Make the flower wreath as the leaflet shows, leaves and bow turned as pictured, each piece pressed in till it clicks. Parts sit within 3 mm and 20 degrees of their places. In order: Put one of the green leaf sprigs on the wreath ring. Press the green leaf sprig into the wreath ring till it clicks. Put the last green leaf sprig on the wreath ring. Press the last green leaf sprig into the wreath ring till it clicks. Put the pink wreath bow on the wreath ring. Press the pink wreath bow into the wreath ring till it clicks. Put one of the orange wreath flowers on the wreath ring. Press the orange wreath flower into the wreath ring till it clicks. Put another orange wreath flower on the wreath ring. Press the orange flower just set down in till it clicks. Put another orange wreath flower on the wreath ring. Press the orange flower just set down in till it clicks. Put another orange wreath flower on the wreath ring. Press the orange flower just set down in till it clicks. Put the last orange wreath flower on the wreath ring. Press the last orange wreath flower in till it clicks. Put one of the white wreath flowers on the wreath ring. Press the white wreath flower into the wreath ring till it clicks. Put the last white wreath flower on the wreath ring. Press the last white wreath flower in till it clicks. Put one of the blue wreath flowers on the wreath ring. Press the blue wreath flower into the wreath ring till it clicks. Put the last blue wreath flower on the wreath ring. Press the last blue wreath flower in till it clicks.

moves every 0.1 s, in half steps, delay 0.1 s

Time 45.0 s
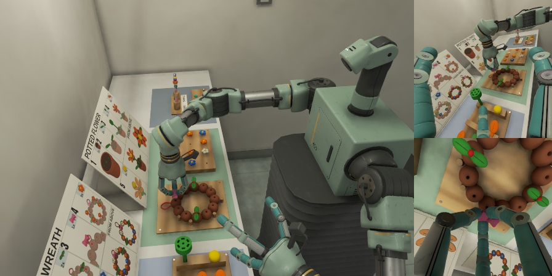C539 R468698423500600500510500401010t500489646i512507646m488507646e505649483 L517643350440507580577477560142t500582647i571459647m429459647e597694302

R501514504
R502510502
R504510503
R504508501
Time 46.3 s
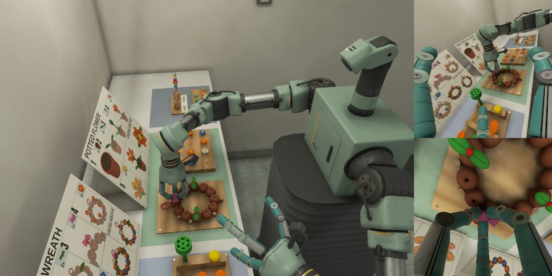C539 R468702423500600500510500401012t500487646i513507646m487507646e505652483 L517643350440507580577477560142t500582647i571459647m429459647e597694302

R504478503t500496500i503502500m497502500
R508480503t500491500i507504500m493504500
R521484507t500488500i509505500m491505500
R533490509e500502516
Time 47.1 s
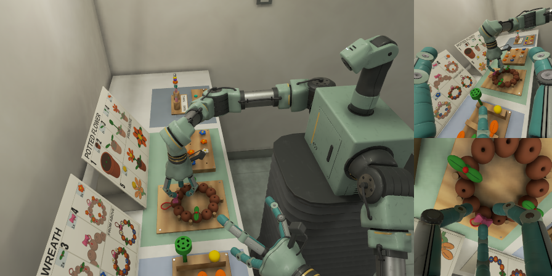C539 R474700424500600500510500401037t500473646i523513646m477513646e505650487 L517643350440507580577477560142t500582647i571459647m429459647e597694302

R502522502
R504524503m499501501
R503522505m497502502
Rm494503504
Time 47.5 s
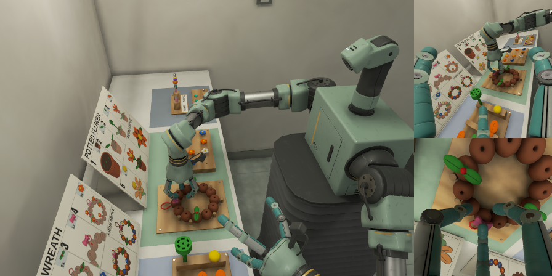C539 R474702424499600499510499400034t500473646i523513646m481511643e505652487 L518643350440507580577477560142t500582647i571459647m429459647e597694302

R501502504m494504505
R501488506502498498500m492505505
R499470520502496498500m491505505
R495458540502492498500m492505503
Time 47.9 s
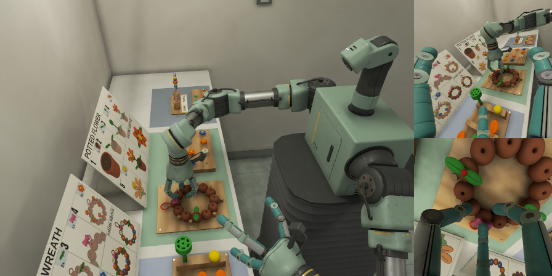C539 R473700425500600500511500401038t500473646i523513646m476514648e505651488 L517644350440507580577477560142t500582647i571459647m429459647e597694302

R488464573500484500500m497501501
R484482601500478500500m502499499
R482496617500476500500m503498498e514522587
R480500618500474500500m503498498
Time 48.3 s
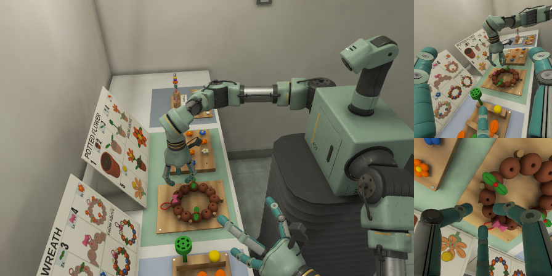C539 R471696439500600500521500402039t500473646i523513646m474515648e505649497 L517643350440507580577477560142t500582647i571459647m429459647e597694302

R480500616500474500500
R481500612500474500500
R482514599500478500500
R487530579500484500500
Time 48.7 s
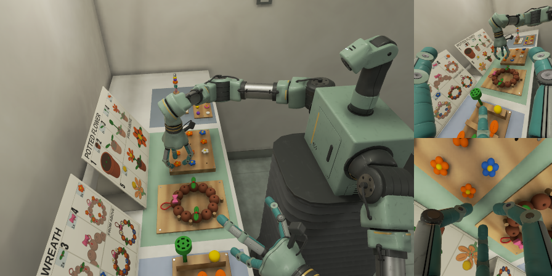C539 R467696460500600499537500407038t500473646i523513646m476514646e509652513 L517643350440507580577477560142t500582647i571459647m429459647e597694302

R493544548
R497544522502496500500
R501538506e505540493
R502528500e503532490
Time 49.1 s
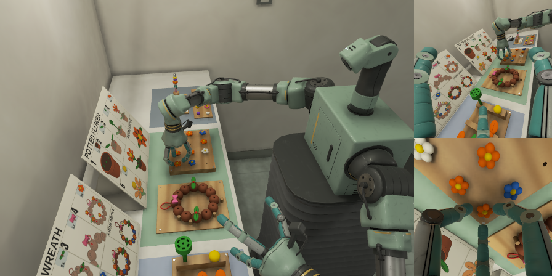C539 R465705469500600500543500410038t500473646i523513646m476514646e513660519 L517643350440507580577477560142t500582647i571459647m429459647e597694302

R504516501
hold
R502500502
hold
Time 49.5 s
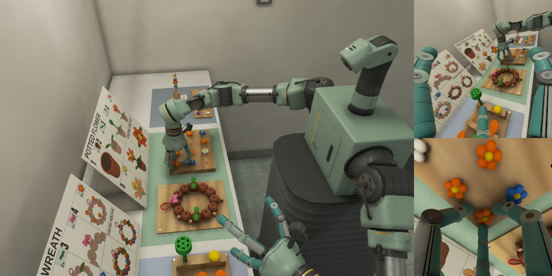C539 R465708469500600500543500410038t500473646i523513646m476514646e513662519 L517643350440507580577477560142t500582647i571459647m429459647e597694302

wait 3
R502500500t500504500i497498500m504498500
R502502500
Rt500504500i497498500m504498500
Rt500504500i496498500m504498500
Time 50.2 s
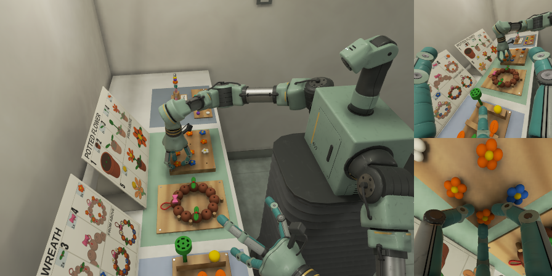C539 R465708468500600500543500410031t500477646i520512646m479512646e513663519 L517643350440507580577477560142t500582647i571459647m429459647e597694302

Rt500504500m504498500
Rt500504500i496498500m504498500
Rt500504500i501500500m500500501
Rt500499500i499500500m501499500
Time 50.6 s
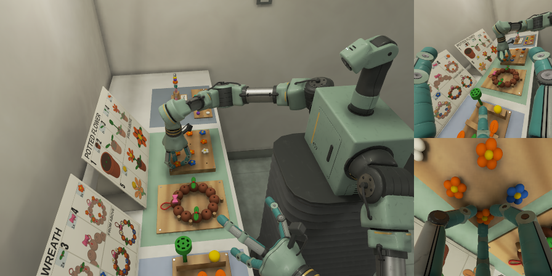C539 R465708468500600500543500410025t500481646i518510647m481511647e513663519 L517643350440507580577477560142t500582647i571459647m429459647e597694302

R502494502t500503498i494497497m506497497
R504486503i492496497m507496497
R502476502t500504498i493496497
R502468500t500503499i494497498
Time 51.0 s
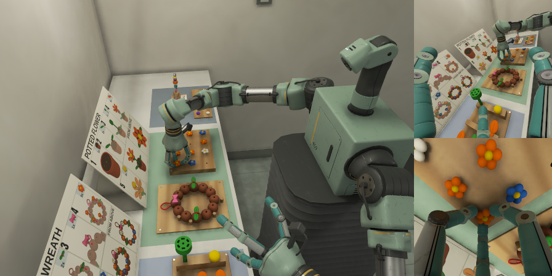C539 R465707468500600500543500410023t500482646i517510646m482510646e513662519 L517643350440507580577477560142t500582647i571459647m429459647e597694302

R502456500
R502446498500498500500
R505444491500492500500
R509450477500482500500
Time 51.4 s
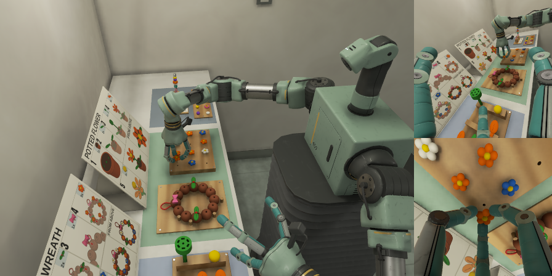C539 R466698467500600500544500410023t500482646i517510646m482510646e511655519 L517643350440507580577477560142t500582647i571459647m429459647e597694302

R512466469500470500500
R511482465500462498500
R513492463498458498500
R513496461498456500500
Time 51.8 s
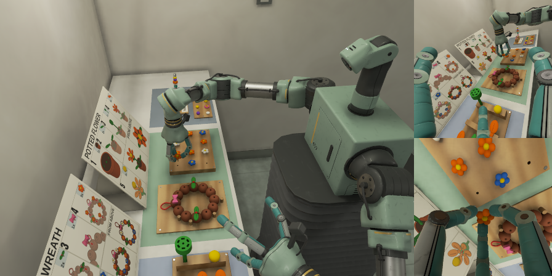C539 R467693462500600500560500420023t500482646i517510646m482510646e510652516 L517643350440507580577477560142t500582647i571459647m429459647e597694302

R514498457500456500500
R514498457500456500500e491518460
R514498456500456500500e492518458
R514498457500458500500
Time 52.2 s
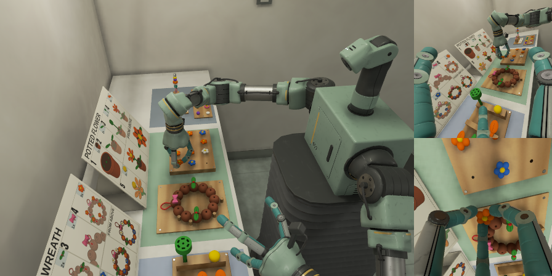C539 R470693452501600500583500444023t500482646i517510646m482510646e508655508 L517643350440507580577477560142t500582647i571459647m429459647e597694302

R514496457500458502500e493504465
R514496457500458500500e494500467
R516498460498456500500e494504467
R514498459498456500500e493506461
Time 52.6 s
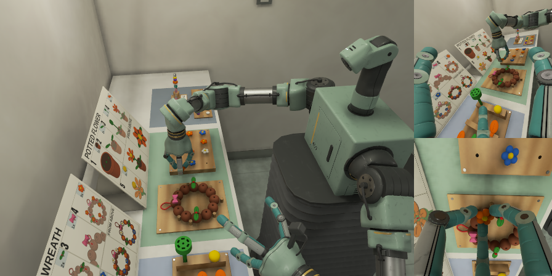C539 R472693445500600500594500465023t500482646i517510646m482510646e507655503 L517643350440507580577477560142t500582647i571459647m429459647e597694302

R513498465500456500500e496504469
R510500471500460500500e497500475
R509510477500472500500
R507520481500486502500
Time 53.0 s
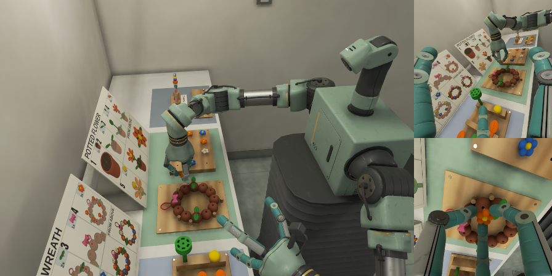C539 R474694438501600500600500492023t500482646i517510646m482510646e506655498 L517643350440507580577477560142t500582647i571459647m429459647e597694302

R506518487
hold
R504498501498500500500
hold
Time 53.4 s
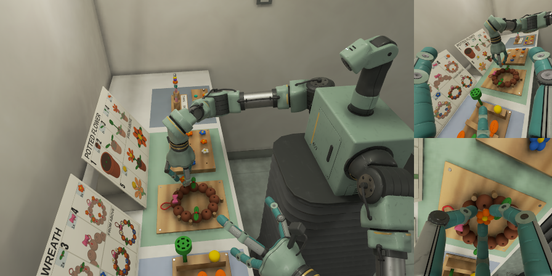C539 R474697436500600500600500496023t500482646i517510646m482510646e506657496 L517643350440507580577477560142t500582647i571459647m429459647e597694302

hold
R502506502500500500500
R502514502
R502518502
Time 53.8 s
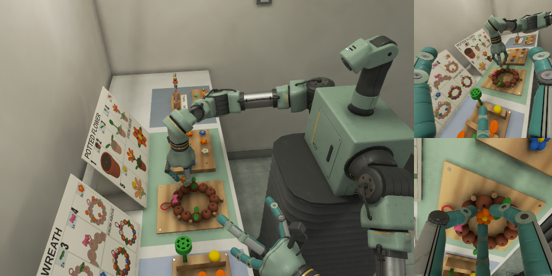C539 R474698436500600500600500496023t500482646i517510646m482510646e506658496 L517643350440507580577477560142t500582647i571459647m429459647e597694302

R502514502
R502510502
R502508502
R502508502
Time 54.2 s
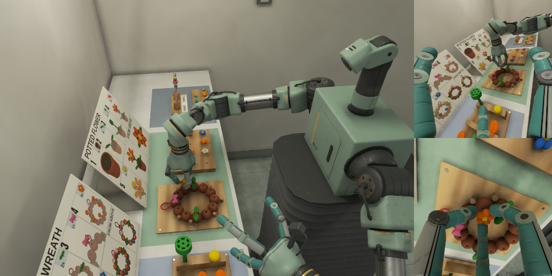C539 R474701436500600500600500496023t500482646i517510646m482510646e507661496 L517643350440507580577477560142t500582647i571459647m429459647e597694302

R502508502
R502506502
hold
hold
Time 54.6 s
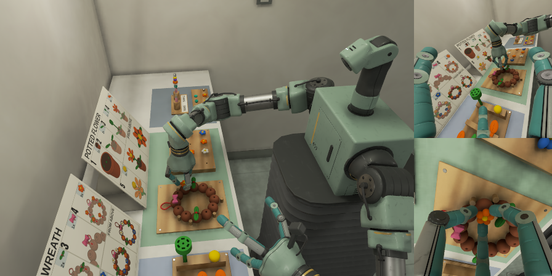C539 R474703436500600500600500496023t500482646i517510646m482509646e507662496 L517643350440507580577477560142t500582647i571459647m429459647e597694302

hold
R502496502i495498498m504499499
R502494502t500501500i498499500m501500500
R502486502t500499500i501500500m499500500
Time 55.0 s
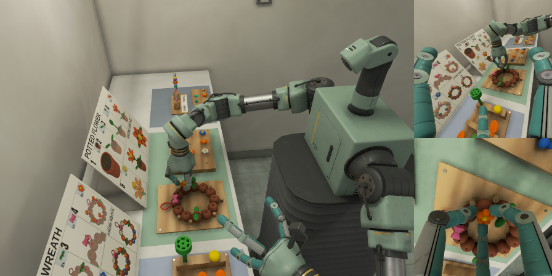C539 R474702436500600500600500496023t500481646i518510647m482510647e507662496 L517643350440507580577477560142t500582647i571459647m429459647e597694302

R502480502t500498500i502501500m498501500
R501476504t500496500i503502500m497502500
R501478508t500495500i504502500m496502500
R495482522t500495500i504503500m497502500
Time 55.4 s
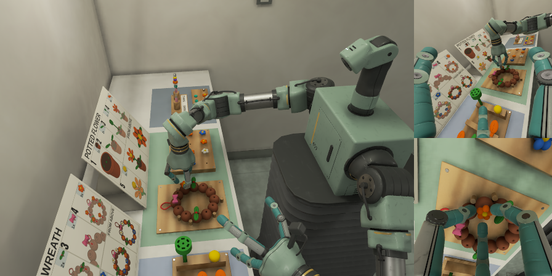C539 R474699436500600500600500496031t500477646i521511647m479511647e506659496 L517643350440507580577477560142t500582647i571459647m429459647e597694302

R489490533t500496501m498502500
R490500531
R493508521m499501500
R499514510t500499500
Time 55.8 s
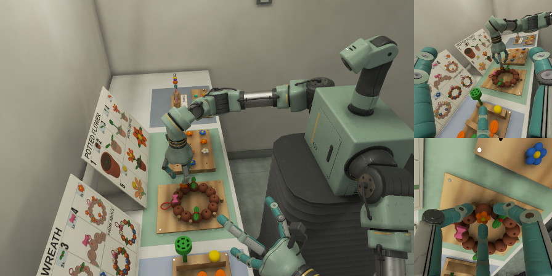C539 R472698441500600500600500496037t500474647i523513647m477513647e507658499 L517643350440507580577477560142t500582647i571459647m429459647e597694302

R501518506
R502520502
R501526504
R501526506
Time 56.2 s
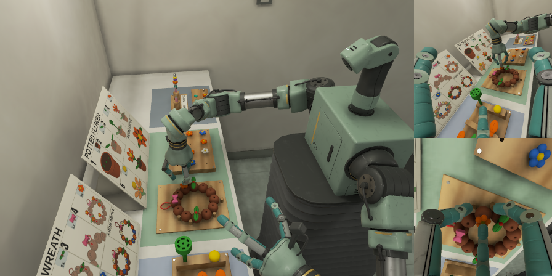C539 R472701441500600499600500496037t500473647i523513647m479513644e507661500 L518643350440507580577477560142t500582647i571459647m429459647e597694302

R501520506m497501503
R499506508m496502504
R499492510m495503505e499496496
R496476526504498501500
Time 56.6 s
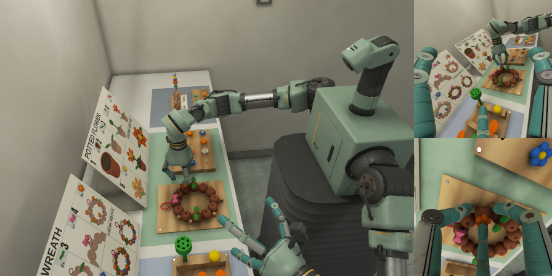C539 R472701441500600498600500496037t500473647i523513647m478513645e507662500 L517643350440507580577477560142t500582647i571459647m429459647e597694302

R494466544504496501500
R488468573502494502500
R483482595500490502500m502499499e513486566
R479496608500488500500m502499498
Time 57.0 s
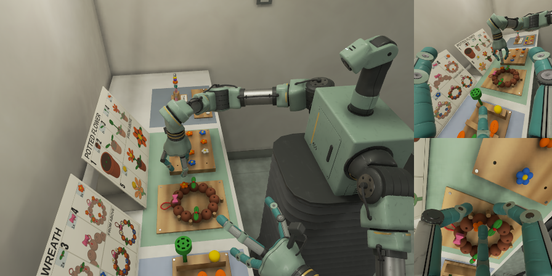C539 R470696451500600500600500499040t500473647i523513647m474515648e508658505 L517643350440507580577477560142t500582647i571459647m429459647e597694302

R479500612500488500500
R479500610500490500500
R479502608500490500500
R482516590500492500500
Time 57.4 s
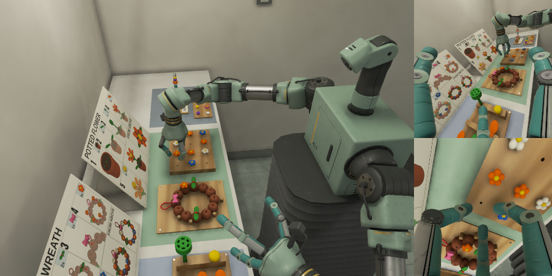C539 R466696471500600500600500506038t500473647i523513647m476514646e512658519 L517643350440507580577477560142t500582647i571459647m429459647e597694303

R489534569500494500500
R495544538502496500500
R500544516
R502536502
